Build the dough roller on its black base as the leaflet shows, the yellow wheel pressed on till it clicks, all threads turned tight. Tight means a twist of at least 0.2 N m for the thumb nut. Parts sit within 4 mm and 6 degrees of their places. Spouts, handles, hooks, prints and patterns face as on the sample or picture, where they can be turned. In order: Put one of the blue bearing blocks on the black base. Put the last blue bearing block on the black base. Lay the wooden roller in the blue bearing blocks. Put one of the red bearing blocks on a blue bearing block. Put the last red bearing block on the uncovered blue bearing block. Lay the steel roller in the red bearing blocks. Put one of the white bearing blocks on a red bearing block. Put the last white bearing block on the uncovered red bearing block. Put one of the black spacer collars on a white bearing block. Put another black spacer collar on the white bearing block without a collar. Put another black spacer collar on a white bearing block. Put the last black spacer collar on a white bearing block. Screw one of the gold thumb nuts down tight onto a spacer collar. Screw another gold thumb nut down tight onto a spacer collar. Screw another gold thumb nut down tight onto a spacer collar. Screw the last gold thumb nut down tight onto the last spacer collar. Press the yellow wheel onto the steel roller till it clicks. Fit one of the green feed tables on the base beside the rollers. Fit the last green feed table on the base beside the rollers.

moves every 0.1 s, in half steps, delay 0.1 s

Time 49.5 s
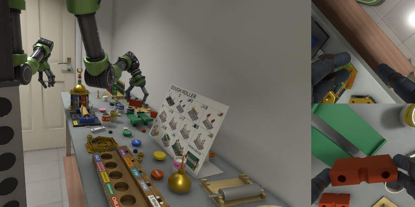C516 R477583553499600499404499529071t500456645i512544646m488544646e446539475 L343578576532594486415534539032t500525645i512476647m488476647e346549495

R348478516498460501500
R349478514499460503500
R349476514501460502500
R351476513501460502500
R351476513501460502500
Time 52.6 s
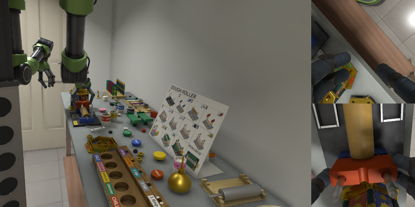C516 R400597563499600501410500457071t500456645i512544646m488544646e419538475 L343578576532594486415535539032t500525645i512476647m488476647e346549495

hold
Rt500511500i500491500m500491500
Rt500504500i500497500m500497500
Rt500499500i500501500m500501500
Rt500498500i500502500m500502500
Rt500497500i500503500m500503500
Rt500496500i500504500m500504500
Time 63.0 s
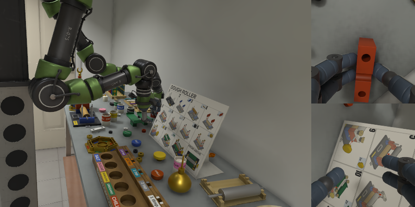C516 R505578483535571562535429561047t500468645i512531647m488531647e424545409 L511607580500600500546500589016t500518646i512485647m488485647e425533531

Li500507498m500507498
hold
hold
R497494499 L499494498m500508497
R497482499e501484502 L499482498e503482501
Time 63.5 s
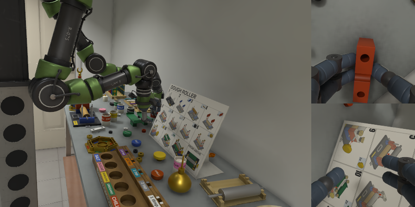C516 R505578483535571562535429561047t500468645i512531647m488531647e424545409 L511607580500600500546500589015t500517645i512485647m488485647e425533531

R497464499e501466502 L499464498e503464501
R497446499e503452501 L497446499e501450502
R497436499e504448503 L497434499e500446500
R497438499e504448503 L497436499e501446502
R497442499e504448503 L498440501e501446502
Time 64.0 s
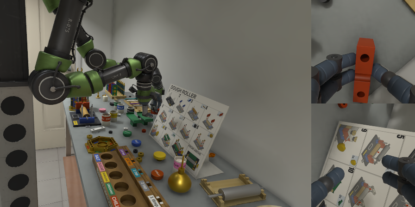C516 R505571483535571562535429561047t500468645i512531647m488531647e424538409 L511600580500600500546500589015t500517645i512485647m488485647e424526531

R497446499e503448501 L498444501e504446503
R500452500e501448502 L498452501e504444503
R500468500e500454500 L497466499e505450502
Re500472500 Le504470503
hold
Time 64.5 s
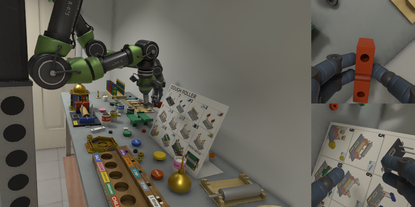C516 R505560483535571562535429561047t500468645i512531647m488531647e424527409 L511589580500600500546500589015t500517645i512485647m488485647e425515531

hold
hold
R516504482499512507500 L475494485500492500500
R536512463496526515500 L451488470498486501500
R559524437497546521500 L419484450498478501500
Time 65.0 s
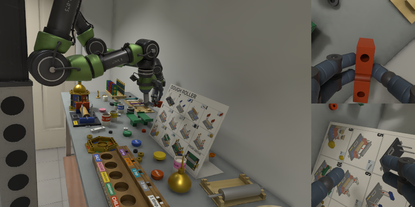C516 R506560482535571561537430561047t500468645i512531647m488531647e424526410 L510588580500600500545500589014t500517645i512485647m488485647e424514531

R573530417500562524500 L395478437500472500500
R582536402504572522500 L380476428500466500500
R584536392505578520500 L374474425500464500500
R582536388507580519500 L371474424500464500500
R581536386506582517500 L371474424500466500500
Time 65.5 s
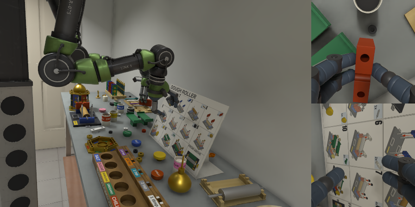C516 R521566465546577545569438536047t500468645i512531647m488531647e427528420 L489584567500600500527500596014t500517645i512485647m488485647e403526520

R581536386506580517500 L372472426498466501500
R581534386508580516500 L372472426497466499500
R580534385509578518500 L372472426497466499500
R580532383509578518500 L371474424497466499500
R580530383508576521500 L371474424497468499500
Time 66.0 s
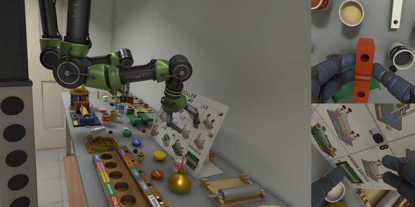C516 R539574440554582520584448486047t500468645i512531647m488531647e438530427 L462578552502600499502501600014t500517645i512485647m488485647e378530511

R582530384508576523500 L371474424497468499500
R587532388508574523500 L370476426497468499500
R592536395507574523500 L372478426497466499500
R600542407498574523500 L372488426496464502500
R606550419490576525500 L381500430497464504500
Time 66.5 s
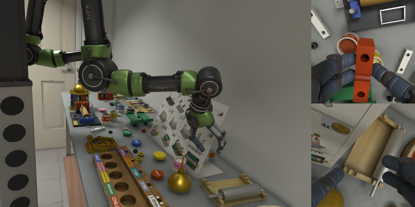C516 R557582415544590497570463439047t500468645i512531647m488531647e460529424 L435573536504600499478502598014t500517645i512485647m488485647e352527507

R604556440478576524500 L407516444501466506500
R596558459471572523500 L438526463502472508500
R569554478473558517500 L466524480
R540546492481538511500 L486514493500492504500
R514530498489520505500 L495506498
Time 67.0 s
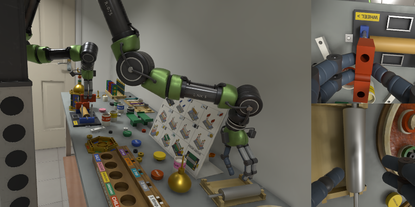C516 R577594401519593467537463415047t500468645i512531647m488531647e490520419 L417576526501600500457501590014t500517645i512485647m488485647e338522511

R502514499
hold
hold
hold
hold
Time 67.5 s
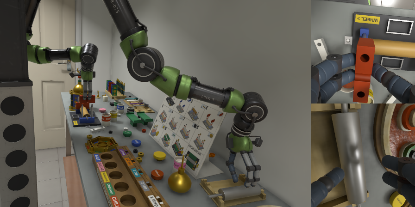C516 R579598400513591462530459414047t500468645i512531647m488531647e495517419 L417576525500600500456500590014t500517645i512485647m488485647e338522511

hold
hold
R498496501
L497500499
hold
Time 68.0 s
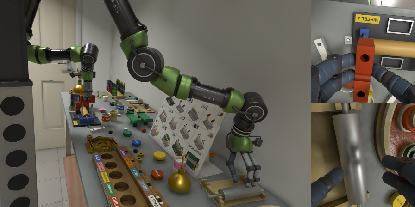C516 R580598400513591462530459414047t500468645i512531647m488531647e495517419 L417576525500600500456500590014t500517645i512485647m488485647e338522511

hold
Lt500493498i500508497
hold
hold
R497510499 L494500501497500499500
R496520500 L493502499495498498500
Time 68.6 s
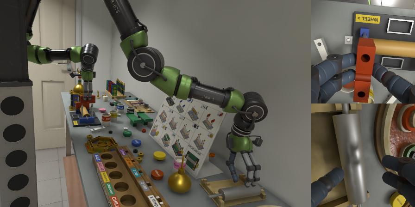C516 R580598400513591462530459414047t500468645i512531647m488531647e495517419 L417577525500600500456500590015t500517645i512485646m488485647e338522511

R496530500 L493504499495498498500
R496532502 L496508500
R498532501 L496512502
R500530500 L498520501
R498524501t500504500i500497500m500497500 L497534499
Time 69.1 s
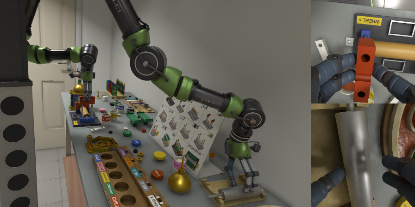C516 R579604400513591461530459414047t500468645i512531647m488531647e497516419 L416578525501600497455503589015t500517645i512485646m488485647e337522510

R496516500t500503500 L497550499
R497508499t500505500i500495500m500495500 L496560500
R498502501t500505500i500495500m500495500 L496562500
Rt500505500i500495500m500495500 L497564499499500498500
Rt500505500i500495500m500495500 L498560501
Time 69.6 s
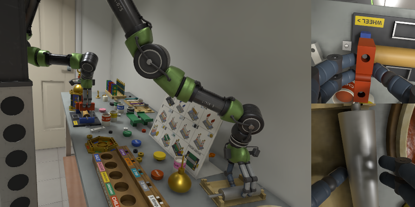C516 R580608400513591462530459414037t500473645i512527647m488527647e499514419 L416588525501600497455503589015t500517645i512485646m488485647e338522510

Rt500501500i500499500m500499500 L498546501
Rt500503499i500497499m500497499 L497528499
Rt500507498i500495499m500495499
Rt500509497i500493498m500493498 L496504500
hold
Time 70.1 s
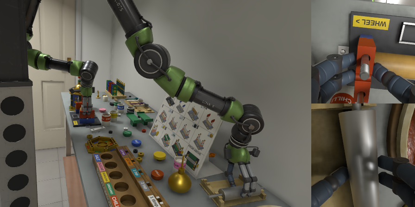C516 R580608401513591462530459414033t500475645i512525647m488525647e500514419 L417597525501600497455504589015t500517645i512485646m488485647e339523510

R497498499i500492498m500493498
hold
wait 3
R496496500
hold
hold
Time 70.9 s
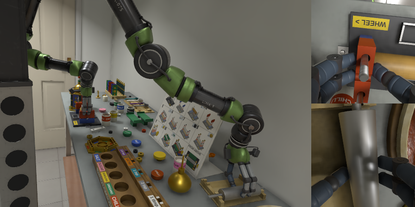C516 R580608401513591462530459414032t500476645i512524646m488524646e499514419 L416597525501600497456504589015t500517645i512485646m488485647e339523510

hold
R496472500t500510497i500491498m500491498 Lt500494498i500505498m500505498
R489446501503502501500t500517494i500486496m500486496 Lt500498499i500502499m500502499
R470414503506510504500t500521492i500484495m500484495 L496498500t500501500i500499500m500499500
R442392508511516508500i500484495m500484495 L496492500t500502500i500498500m500498500
R416382515511520510500 L496470500t500503500i500497500m500497500
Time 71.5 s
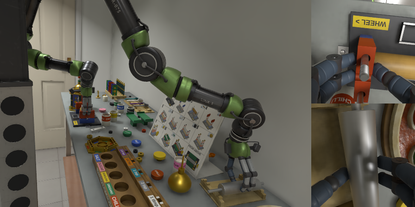C516 R578601401512592463529461413031t500476645i512523646m488523646e495517419 L416597525501600497455504589017t500518645i512485647m488484647e339523510

R399382525510522511500 L496444502t500500499i500499500m500500499
R389394541506522508500 L496418506500498500500t500505500i500495500m500494500
R383410557503524505500 L496406520498494501500i500494500m500493500
R376432570501522502500 L493412556496482502500i500494500
R369454579502518499500 L488428596496468502500t500502500m500497500
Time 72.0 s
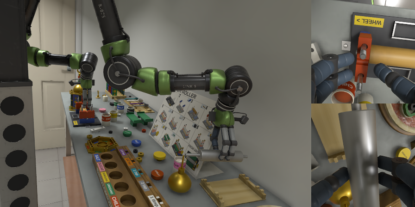C516 R558579407502595468517468407030t500476645i512524646m488524646e475526422 L416585526501600496455504589027t500523645i512479647m488479647e337522509

R367474587504508498500 L483448628497462504500
R369486593505500502500 L479462643499462503500
R376496598507488506500 L478470650499464503500
R381502605506480508500 L477474652499464503500
R384506610507472510500 L475478653498464501500
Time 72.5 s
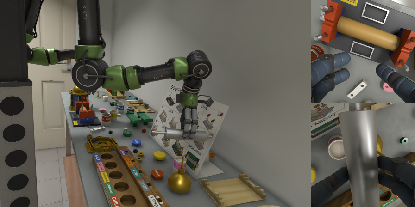C516 R532573426500595470512470405030t500476645i512524646m488524646e449530427 L414574551501600493434506575032t500525645i512476647m488476647e352526496

R386506614508468512500 L471478653497466499500
R386504614509464514500 L465478651498464496500
R385504612509460515500 L455478647498460492500
R384504610510456517500 L436480636499448485500
R384504610510454517500 L416482622502434477500
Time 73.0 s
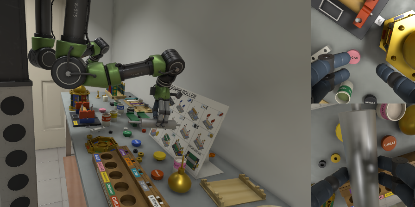C516 R508574450499597475536477410030t500476645i512524646m488524646e434529422 L408569583505599491417509555032t500525645i512476647m488476647e374530508

R383502608509452518500 L399486596506424471500
R383502608509450520500 L389492570510418469500
R383502608509446520500 L385500543511414468500
R383502608509446520500 L387506522513412467500
R383502608509446520500 L392514500514412469500
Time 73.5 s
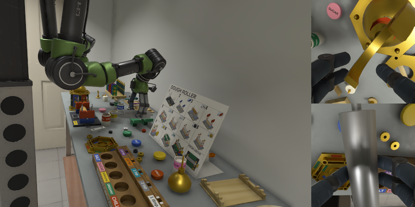C516 R484575474495598479568488427030t500476645i512524646m488524646e435529416 L389567604528596503404528506032t500525645i512476647m488476647e377530518

R383502608509446520500 L395520483517412470500
R383502608510446517500 L399524468518412474500
R381500609510446517500 L401526458518410474500
R380500607510446517500 L403528453519410475500
R380498607510446517500 L403528449519410475500
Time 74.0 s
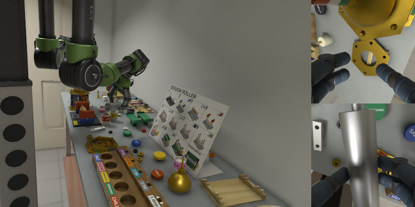C516 R460576497491598482591501459030t500476645i512524646m488524646e445530422 L367571602536586536427550453032t500525645i512476647m488476647e376530507

R380498607509446515500 L406528447520412477500
R379498610509446515500 L414528450520416477500
R379498610509446515500 L429524458517430481500
R379500608509448515500 L447518467513448485500
R379502608511448515500 L468510480507468492500
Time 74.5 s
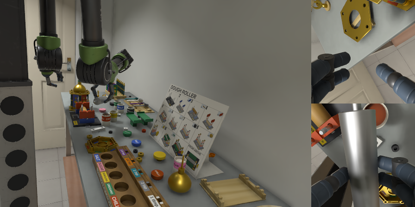C516 R436576520487598483599512498030t500476645i512524646m488524646e450529444 L347577593518574565476568430032t500525645i512476647m488476647e385528495

R380510606513448514500
R391526591518450514500 L495500494
R407544575522454514500
R439554544519468511500
R468554522
